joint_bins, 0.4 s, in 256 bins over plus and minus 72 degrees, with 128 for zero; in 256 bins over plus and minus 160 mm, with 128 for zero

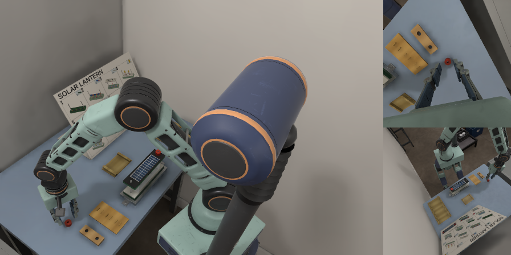R joints -41 36 0 108 -1 36 52, 386 309 62, 0 -1 -100, 17 99 -1, 38. Torso joints 359. Base. Camera -154 472 1025, 41 -59 -70, -72 -68 15

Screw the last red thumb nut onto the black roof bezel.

128 134 128 129 128 119 128 70 128 128 128 128
